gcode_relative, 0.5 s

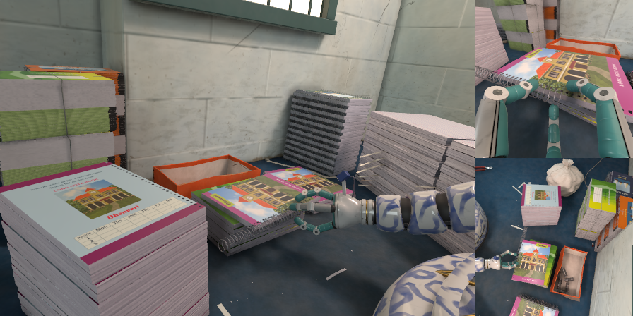R 579 -97 112, 86 46 -24, 30 -82 -49, 50, tips 0 -36 146, 27 15 146, -27 15 146. Camera 140 490 480, 73 -61 -33, -61 -78 9

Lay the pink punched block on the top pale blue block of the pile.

G91 G1 X15.8 Y8.5 Z-2.7 A0.0 B0.0 C0.0 S51.1
M100 (thumb) 0.0 1.0 1.0
M100 (index) 3.7 2.2 1.2
M100 (middle) -3.7 2.2 1.2
